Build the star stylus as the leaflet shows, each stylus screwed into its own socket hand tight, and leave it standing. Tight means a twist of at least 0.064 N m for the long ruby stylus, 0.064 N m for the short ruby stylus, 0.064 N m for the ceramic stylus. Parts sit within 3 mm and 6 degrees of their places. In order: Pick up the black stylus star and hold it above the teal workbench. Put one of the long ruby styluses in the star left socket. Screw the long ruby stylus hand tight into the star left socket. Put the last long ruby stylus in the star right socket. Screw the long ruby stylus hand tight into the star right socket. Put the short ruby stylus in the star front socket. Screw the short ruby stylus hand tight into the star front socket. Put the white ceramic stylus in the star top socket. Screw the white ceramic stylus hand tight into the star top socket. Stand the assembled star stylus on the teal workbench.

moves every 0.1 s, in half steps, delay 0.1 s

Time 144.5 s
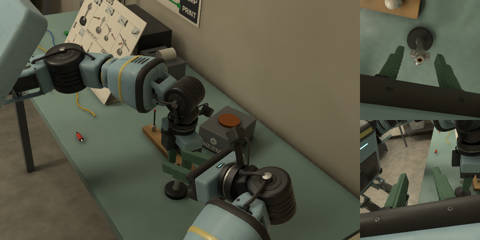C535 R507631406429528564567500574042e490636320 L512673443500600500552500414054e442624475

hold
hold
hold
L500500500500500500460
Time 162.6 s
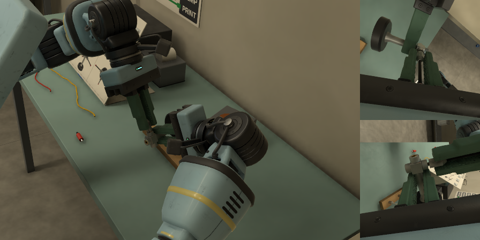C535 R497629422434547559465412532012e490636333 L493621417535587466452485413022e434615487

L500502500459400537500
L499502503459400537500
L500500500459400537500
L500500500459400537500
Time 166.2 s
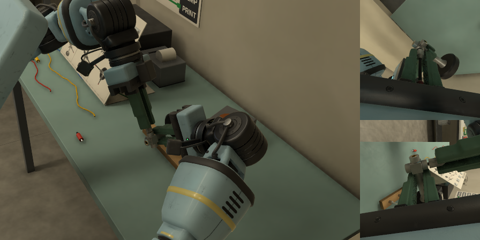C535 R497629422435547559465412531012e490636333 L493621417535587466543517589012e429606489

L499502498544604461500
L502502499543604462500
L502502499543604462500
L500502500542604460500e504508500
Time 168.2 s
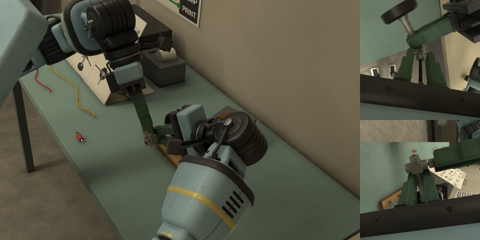C535 R497629422434547559465412531012e490636333 L493622417536587467518459411021e433613487

L500500500456396540500
L498500501456396540500
L500498500456394540500e493488503
L500498500457394538500
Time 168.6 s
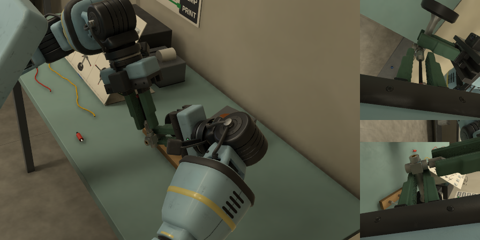C535 R497629422434547559465412531012e490636333 L493622417535587466583455468021e432612488

L500500500457396538500
L500500500457396538500
L500500500456396540500e492484501
L500500500456394540500
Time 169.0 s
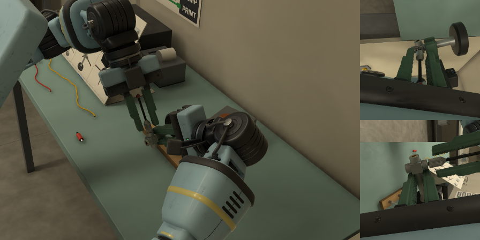C535 R497629422434547559465412531012e490636333 L493622417535587467586484549021e431609488

L498500501457396538500
L498500501457396538500
L500500500456396540500
L500498500456394540500
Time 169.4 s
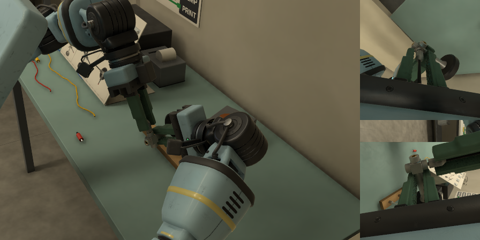C535 R497629422434547559465412531012e490636333 L493622417535587467524526593021e429606489

L500500500458394540500e487480501
L500500500457396538500
L500498500457396538500
L498500501456394540500
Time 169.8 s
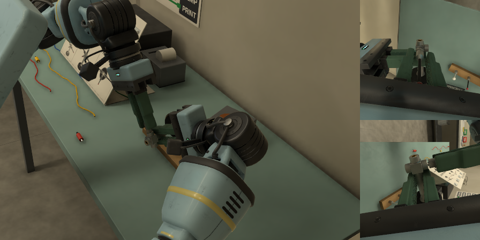C535 R497629422434547559465412531012e490636333 L493621417536587467445548568021e427603489

L500500500456394540500
L500500500456394540500e488478497
L500500500457396538500
L498498501462410534500
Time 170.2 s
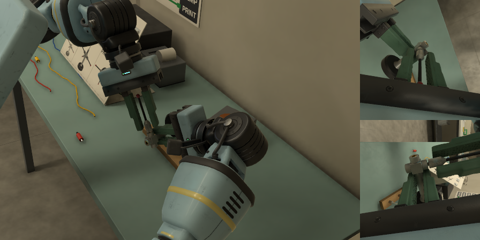C535 R497629422434547559465412531012e490636333 L493621417535587467407534491021e424599489

L498500501478446520500
hold
hold
L500500500517544484488
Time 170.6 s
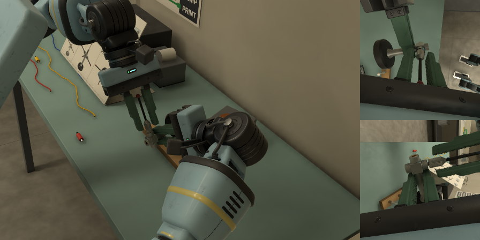C535 R497629422434547559465412531012e490636333 L493622417536587467412519456021e423596488

L500500500534588468500
L502500499543604462500
L501500497544604460500
L499500498544604460500
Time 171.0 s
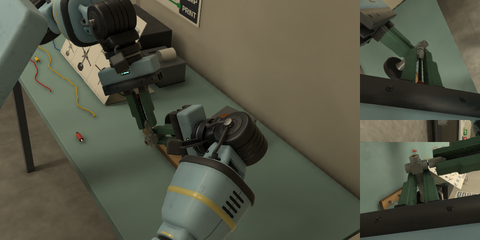C535 R497629422434547559465412531012e490636333 L493621417535588467412543520012e425600489

L498500501542604460500
L500500500543606462500e506510499
L500502500544606461500
L499500498544604460500
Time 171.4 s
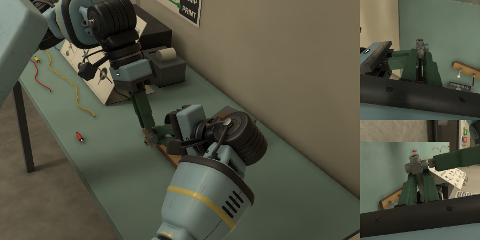C535 R497629422434547559465412531012e490636333 L493621417535588467470544585012e427603489

L499502498542604460500
L500500500543604462500
L500502500544606461500
L500502500544604460500
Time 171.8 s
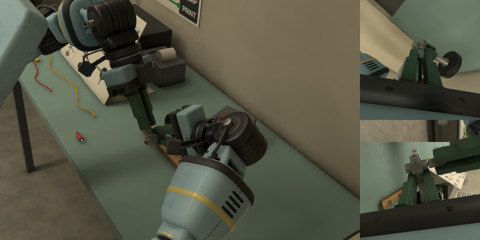C535 R497629422434547559465412531012e490636333 L493621417535587467550512585012e429606489

L498502501544606460500
L498500501544606461500
L500500500544606461500
L500502500543604462500
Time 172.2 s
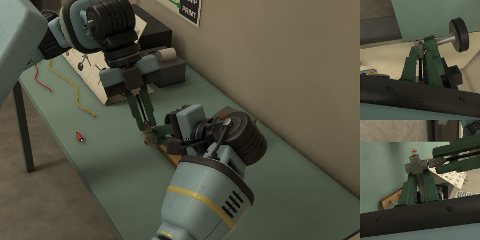C535 R497629422435547559465412531012e490636333 L493621416535587467593470521012e431610488

L501502502543604462500
L501502502544604460500
L500500500544604460500e502504499
L500500500544604461500
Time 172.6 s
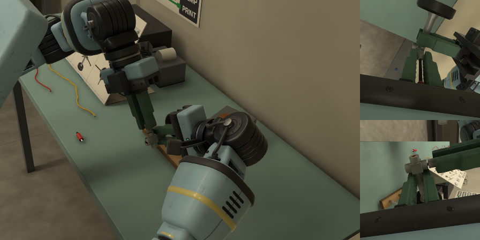C535 R497629422435547559465412532012e490636333 L493622417536587466566451442012e432612488

L500500500544606461500
L502500499542604460500
L502502499541600463500
L502500499543600462500
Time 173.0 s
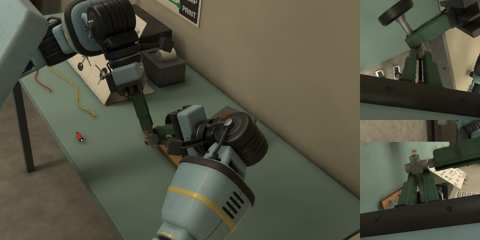C535 R497629422434547559465412532012e490636333 L493622417535587466489468406012e433614487

L500500500539594464515
L500500500513534486509
L500500500481454517500
L500500500464410533500
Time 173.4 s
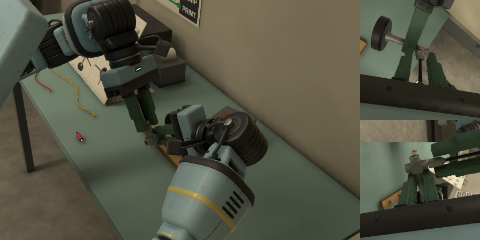C535 R497629422434547559465412531012e490636333 L493622417535587466450488414021e434615487

L499500498459402537500e492488506
L500500500457398538500
L500498500458396540500
L500500500456396540500
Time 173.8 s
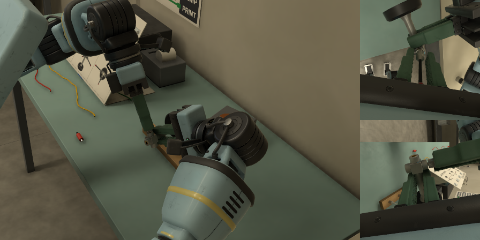C535 R497629422434547559465412531012e490636333 L493622417535587467526457414021e433613487

L500500500456396539500
L498500501457394538500
L498500501458394540500
L500500500456394540500e491486504
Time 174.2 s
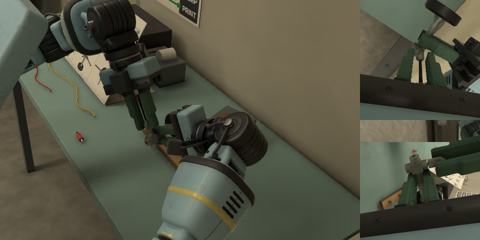C535 R497629422434547559465412531012e490636333 L493622417535587467586456475021e432612488

L502500499456396539500
L500498500457396538500
L500500500456394540500
L500500500456396539500
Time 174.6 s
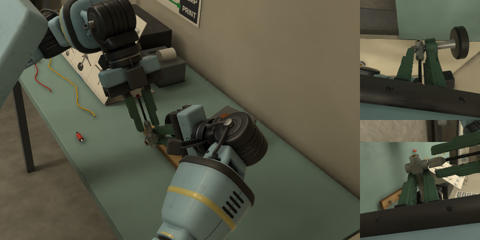C535 R497629422434547559465412531012e490636333 L493622416535587467582488556021e430609488

L500500500457394538500
L498498501458394540500e488482503
L498500501456394540500
L500500500456396539500
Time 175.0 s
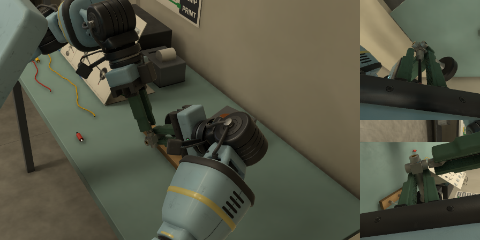C535 R497629422434547559465412531012e490636333 L493622417535588467516529594021e429606489

L500500500456396539500
L500500500456394540500
L500500500456394540500e488478498
L500498500458396540500
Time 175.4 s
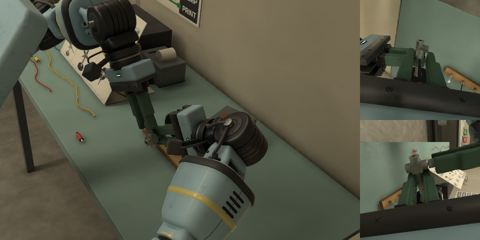C535 R497629422434547559465412531012e490636333 L493622416535587466438549561021e427603489

L498498501458396540500
L500500500456394540500
L500500500457396538488
L500500500479450518500
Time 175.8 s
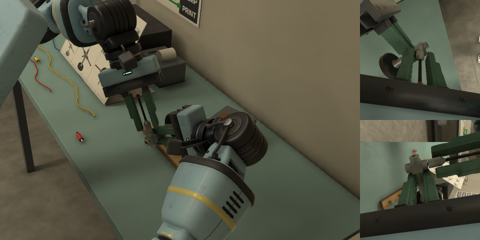C535 R497629422434547559465412531012e490636333 L494622416535587467407531483019e425599489

L500500500512534488500
L500500500536588467500
L500500500542602460500
L500500500544604460500e509514501
